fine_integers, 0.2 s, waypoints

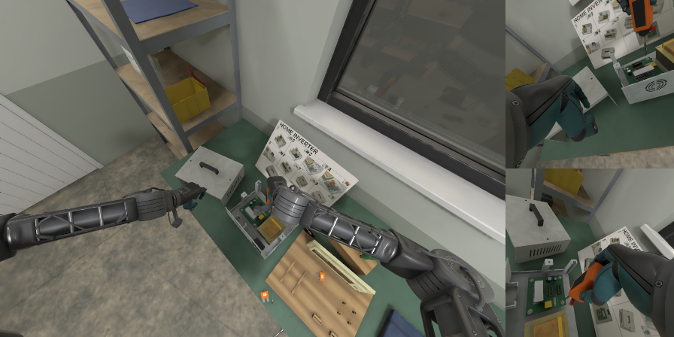R 479 -8 226, 1 0 -100, 97 26 1, 36, tips 15 20 124, 21 70 125, 4 71 126, -13 67 122. L 416 275 172, 0 1 -100, -94 35 0, 6, tips 18 -32 106, 18 -62 108, 7 -43 74, -10 -40 66. Base. Head 11 59. Camera 226 13 827, 51 10 -86, 20 -98 0
47856,-848,22631,19056,24922,102,3567,1533,2004,12432,2077,7032,12521,369,7110,12558,-1276,6672,12162,41582,27548,17231,-17953,25742,76,551,1759,-3194,10649,1798,-6169,10777,651,-4321,7415,-976,-4020,6596,0,0,0,1994,10277

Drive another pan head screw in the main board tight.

47924,-1304,22606,19062,24909,75,2025,1894,6200,10726,2009,4577,11680,428,5840,12135,-1193,6004,12004,41639,27628,17222,-17949,25737,88,597,1766,-3170,10640,1796,-6153,10767,649,-4331,7434,-975,-4027,6597,-3,-3,1,2004,10279
